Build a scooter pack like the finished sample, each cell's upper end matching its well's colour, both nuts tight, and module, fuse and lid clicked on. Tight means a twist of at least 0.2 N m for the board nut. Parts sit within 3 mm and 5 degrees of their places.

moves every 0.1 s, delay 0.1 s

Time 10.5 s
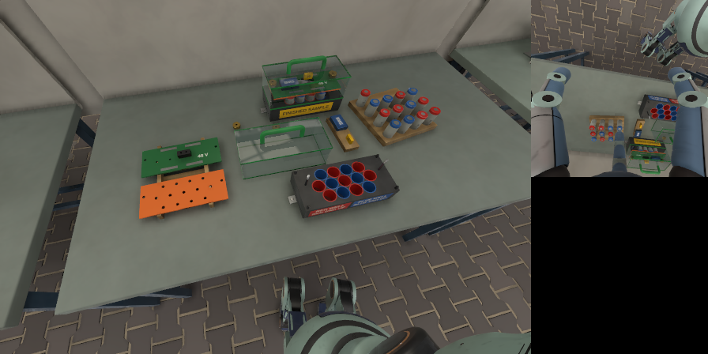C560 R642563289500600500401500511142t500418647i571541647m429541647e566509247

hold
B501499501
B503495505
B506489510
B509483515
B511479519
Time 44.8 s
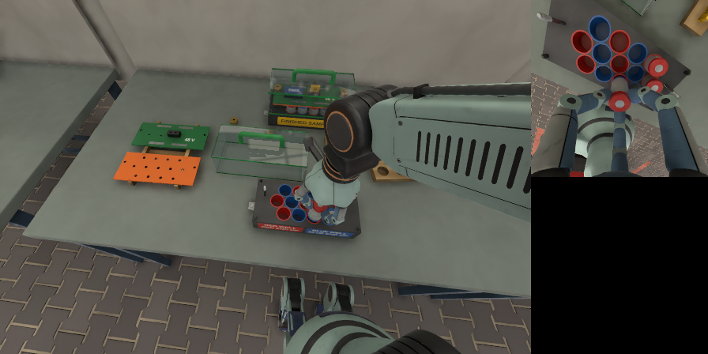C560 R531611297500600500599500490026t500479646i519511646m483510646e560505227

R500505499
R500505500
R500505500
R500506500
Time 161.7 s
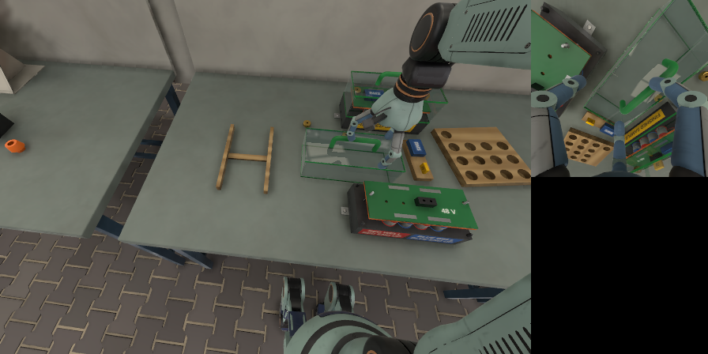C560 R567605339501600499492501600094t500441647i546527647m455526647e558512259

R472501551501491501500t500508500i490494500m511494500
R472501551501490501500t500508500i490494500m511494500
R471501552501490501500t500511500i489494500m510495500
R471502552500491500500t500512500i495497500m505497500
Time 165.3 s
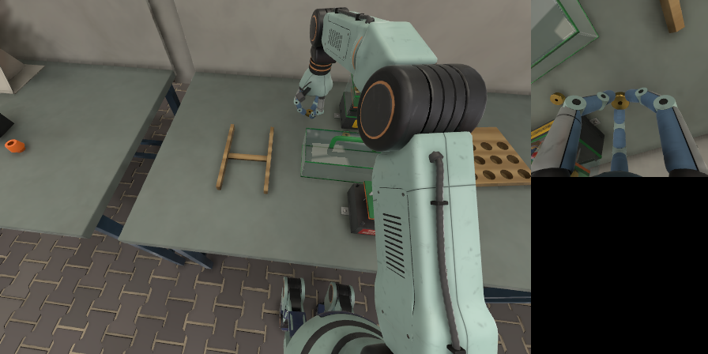C560 R537623387500600500459500591020t500484646i516509646m482510646e547548302

R528460471500481500500t500514493i484491491m518489490
R537477461499477500500m519489490
R542489456499475500500i484491491
R543496455499474500500
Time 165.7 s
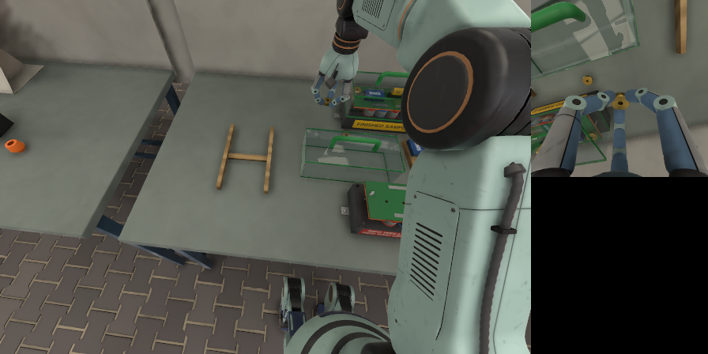C560 R549606376500600500436500577019t500485646i515509645m482510646e553532290

R543498454499474500500
R544498454499474500500
R544498454500474500500
R544499455500474500500
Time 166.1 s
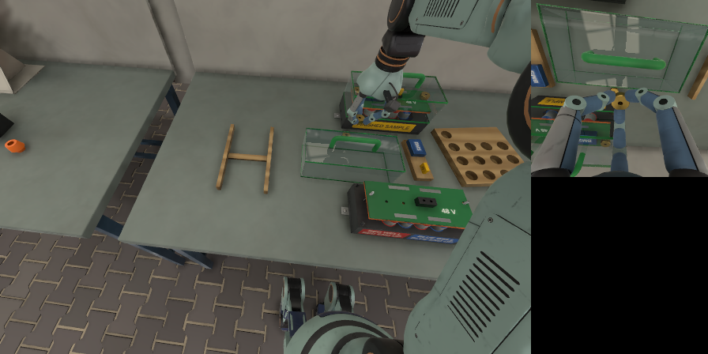C560 R568604356499600500412499547019t500485646i515509645m482510646e559519273

R544499455499474499500
R544498454499474499500
R543498455499475499500
R544498455499475499500
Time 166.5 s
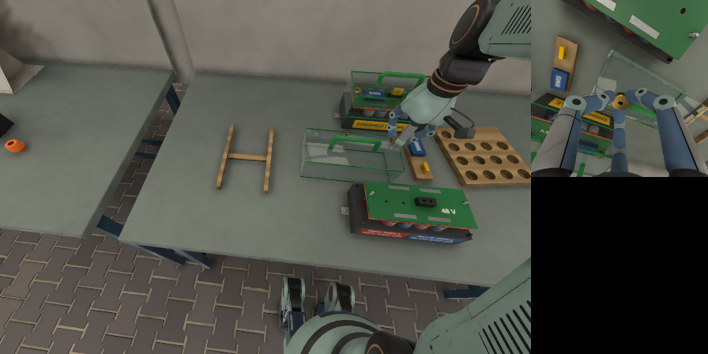C560 R587604336499600501400499510019t500485646i515509645m482510646e561512259

R544499455499474500500
R543499455499474500500
R540499458499476499500
R536500463499479499500
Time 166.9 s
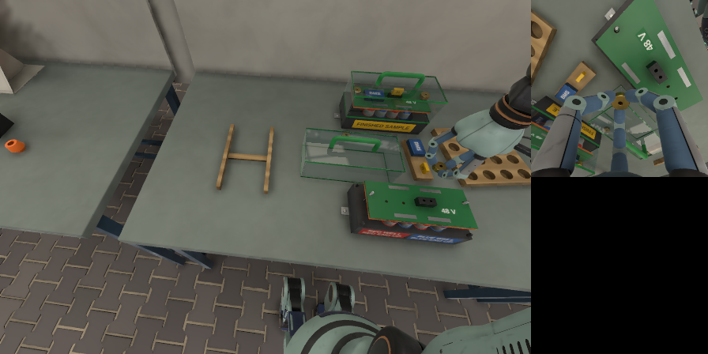C560 R606604317499600500404499472019t500485646i515509645m482510646e561509250

R528503472499484499500
R519505482500490499500
R510504491
Rt500509496i489495495m514492493
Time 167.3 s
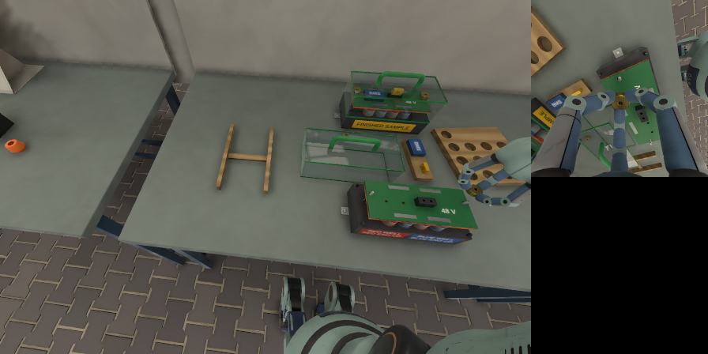C560 R618605304500600500414500449019t500485646i515509645m482510646e562508248

R501500500499500500500
hold
hold
R503506500
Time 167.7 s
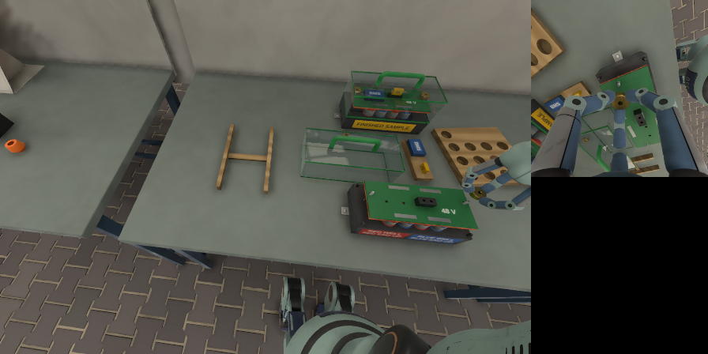C560 R619605303500600500414500449020t500485646i515509646m482510646e562508248

R506513499
R506515499
R503513499
R500508499
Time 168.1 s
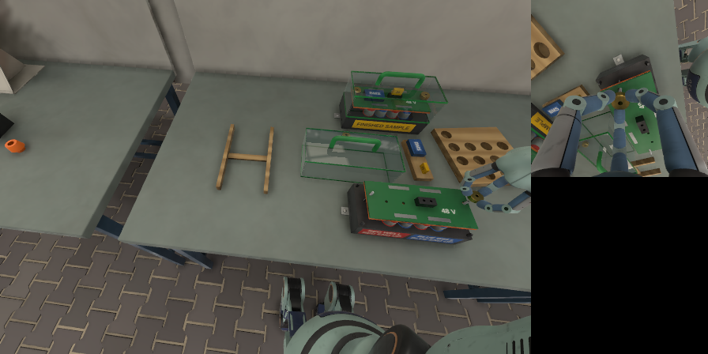C560 R621610303500600500414499449020t500485646i515509646m482510646e564509250

hold
hold
hold
R500501500
R500503500
